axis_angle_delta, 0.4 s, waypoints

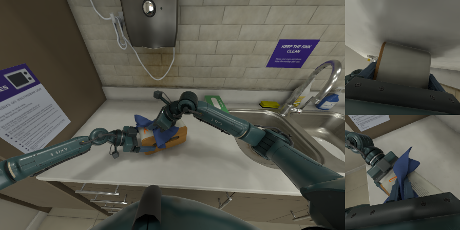R 477 27 133, 28 66 -70, 92 -39 0, 9. L 474 45 47, 21 -84 -50, 97 24 0, 100. Base. Head -9 40. Camera 113 -13 494, 76 -11 -64, -15 -99 0

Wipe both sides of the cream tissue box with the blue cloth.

right position: 0.7 -2.0 2.1; rotation: -0.99 0.15 -0.01 1.5; gripper: 0.7
left position: -0.2 0.1 0.2; rotation: -0.17 0.45 -0.88 0.5; gripper: 9.4
base: 0.0 0.0 0.0
head: 0.1 -0.1
